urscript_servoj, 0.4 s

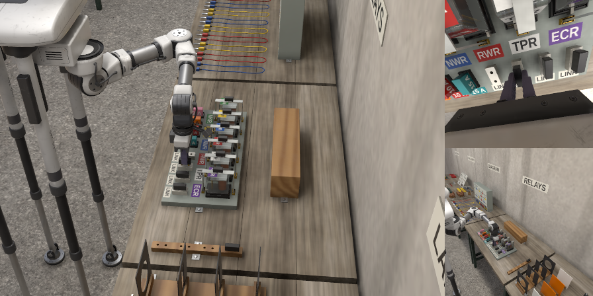R joints -47 91 93 133 90 87 94, 571 -119 64, -1 0 -100, 0 -100 0, 14. Torso joints 670. Base. Camera 854 -1577 1312, -8 77 -63, 100 10 -1
servoj([-0.8152, 1.5883, 1.6178, 2.3143, 1.5794, 1.5228, 1.6444])
rq_move(223)
set_torso([0.670])
set_base([0.000, 0.000, 0.0000])

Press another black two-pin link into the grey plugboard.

servoj([-0.8123, 1.5571, 1.6894, 2.3054, 1.6512, 1.4849, 1.6465])
rq_move(255)
